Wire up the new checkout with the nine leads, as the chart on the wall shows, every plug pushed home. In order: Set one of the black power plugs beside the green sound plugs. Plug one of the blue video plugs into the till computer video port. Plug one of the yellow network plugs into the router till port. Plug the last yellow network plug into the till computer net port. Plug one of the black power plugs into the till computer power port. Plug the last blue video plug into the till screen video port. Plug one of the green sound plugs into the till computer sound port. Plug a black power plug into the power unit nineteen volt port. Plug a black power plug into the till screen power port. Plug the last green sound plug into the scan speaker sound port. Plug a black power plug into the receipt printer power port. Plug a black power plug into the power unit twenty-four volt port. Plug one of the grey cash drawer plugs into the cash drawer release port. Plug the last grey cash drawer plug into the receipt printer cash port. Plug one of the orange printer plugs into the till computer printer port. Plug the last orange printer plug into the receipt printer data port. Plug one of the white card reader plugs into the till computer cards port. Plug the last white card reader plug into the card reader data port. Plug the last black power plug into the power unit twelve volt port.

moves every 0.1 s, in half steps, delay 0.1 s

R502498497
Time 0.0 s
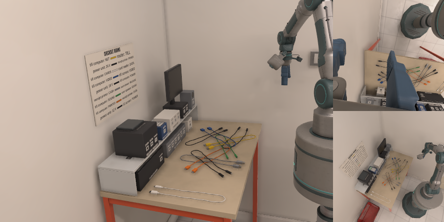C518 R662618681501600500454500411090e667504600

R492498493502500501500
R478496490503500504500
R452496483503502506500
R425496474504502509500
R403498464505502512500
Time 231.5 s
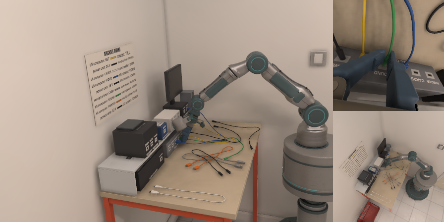C518 R514690673463592509464495407008e617578656

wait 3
R500496500
R497496501
R492496502499500497500
R485496506
R483496506499498497500
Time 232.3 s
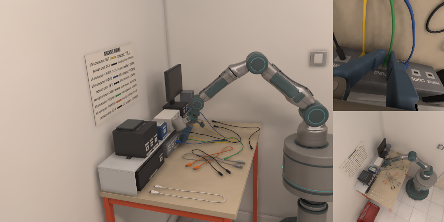C518 R513690673465593509463495407008e616579656

R483496506498498499500
R484496505
hold
R492496502
R497496501
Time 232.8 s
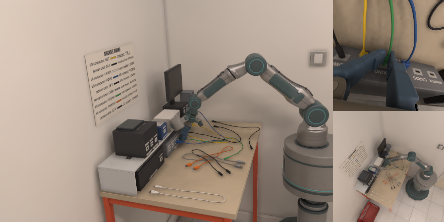C518 R512690674466594508464495407008e615580657

hold
hold
R501496498
R505496498
hold
hold
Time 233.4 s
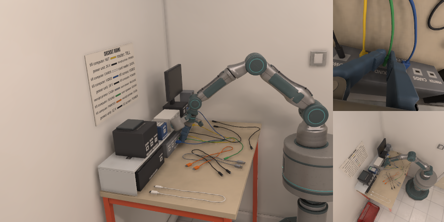C518 R512690674465593508464495407008e615579656

hold
R505496498500500500510
R505496498500500500509
hold
hold
R504488500
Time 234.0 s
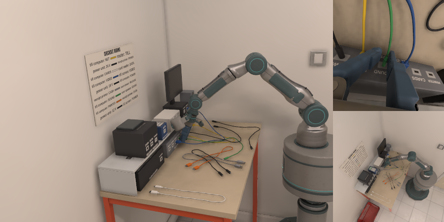C518 R513690673466594508464495407018e616579656

R506472497
R512458495500500500516
R515454497
R515446502498502499500
R514436508497502498500
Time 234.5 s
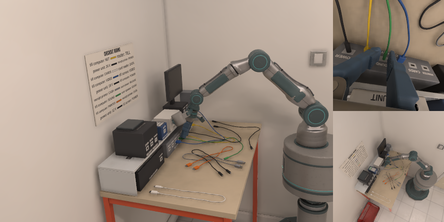C518 R515678673466594508463494407034e620574655

R513416514495504497500
R517398519494504494500
R521388523494506494500
R526392528494506494500
R535410540492506493500
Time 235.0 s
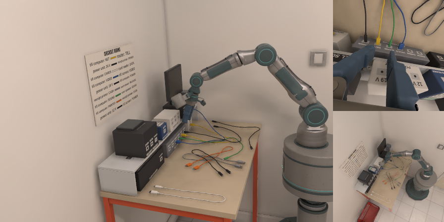C518 R520655678470595505459492409034e629567657

R550436558490506492500
R562464573490508494500
R573484586488508493500
R579494592489508491500
R581498593489508491500
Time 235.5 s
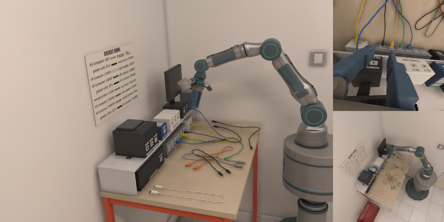C518 R536646697475597497453486413034e638563665

R579500592490508492500
R579498592490508494500
R578502589490508492500
R573508586490508492500
R564526574490508494500
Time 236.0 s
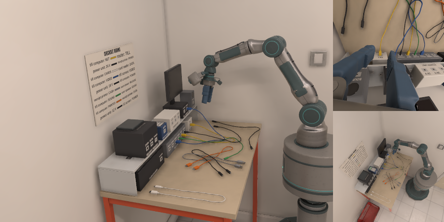C518 R557648723480597488445479419034e645562675

R552550559490506494500
R538578542492506493500
R526600528494506494500
R520608518495504497500
R517600514495504497500
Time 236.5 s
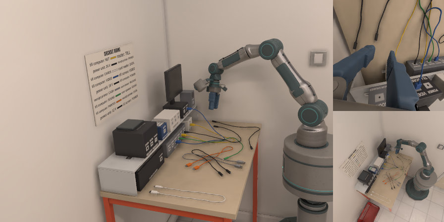C518 R565669731483597482441475423034e642568686

R515578510497504498500
R510552508498502499500
R505526503
hold
R501500498
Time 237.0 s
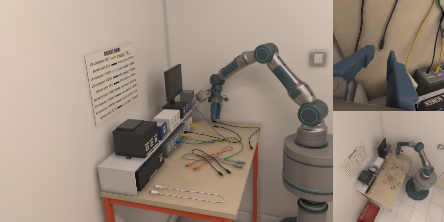C518 R567682734484597480439474425034e639572691

hold
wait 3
R498496495
hold
hold
hold
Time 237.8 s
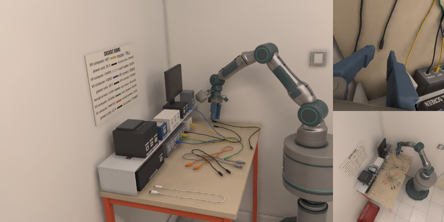C518 R567682733484597480439474425034e639572691

hold
B495500500
B489500500
B488500500
hold
hold
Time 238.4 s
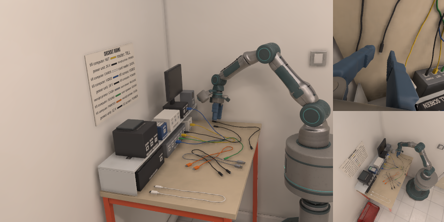C518 R570681731484597480439474425034e642572689

hold
hold
hold
R504508497500500500479
R503520499
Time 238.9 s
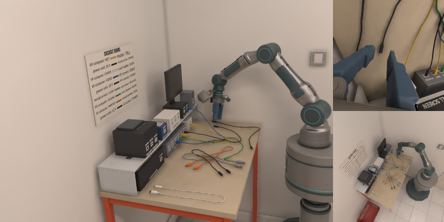C518 R570682731484597480439474425034e642572689

R504536500500498500500
R507544499
R508544498500498500500
R505534498
R503522499
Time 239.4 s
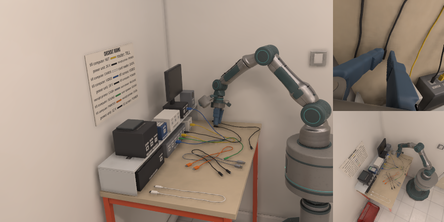C518 R571693732485597479441474424013e639576692

R501514498
R498506495499498502500
R498500492496496503500
R493496487492492507500
R489494483488488509500
